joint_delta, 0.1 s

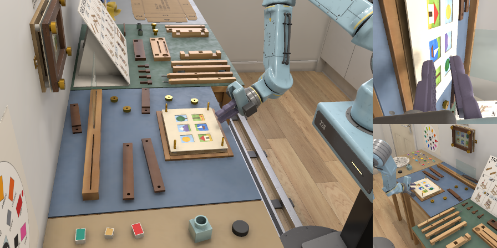R joints 66 67 25 139 114 64 33, 441 -151 50, 85 26 -45, 42 18 89, 16. Torso joints 584. Base. Camera 717 724 640, -16 -81 -56, -99 15 6

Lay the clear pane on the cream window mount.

R479460525434382397568500 B500500500
